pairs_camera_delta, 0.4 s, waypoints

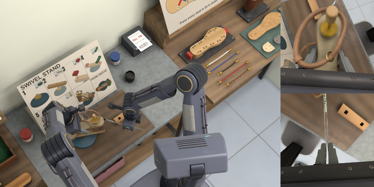R -42 143 1797, -3 47 88, 23 -86 46, 5. L -247 145 1804, 45 33 83, 22 86 -46, 50. Base. Camera 2590, 4 -48 -88

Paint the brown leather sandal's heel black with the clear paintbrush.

R: position x=-33 y=+66 z=-36 rotation rx=-1.9 ry=+14.1 rz=+26.6 grip=-5 | L: position x=+0 y=-1 z=+1 rotation rx=+0.1 ry=-0.2 rz=-0.6 grip=-18 | base forward=+0 left=+0 turn_left=+0.0
